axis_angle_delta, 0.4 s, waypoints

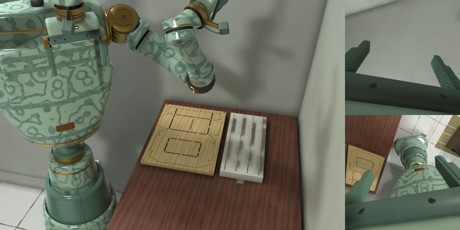R 344 56 514, 0 0 -100, 0 -100 0, 110. L 272 493 629, -40 86 31, -52 7 -85, 110. Base. Camera 1180 -36 961, -75 30 -59, 37 93 0

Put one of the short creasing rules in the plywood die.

right position: 0.0 0.0 0.0; rotation: 0.81 -0.57 0.08 0.2
left position: -3.7 4.5 -5.1; rotation: -0.97 0.24 -0.06 45.9
base: 0.0 0.0 0.0
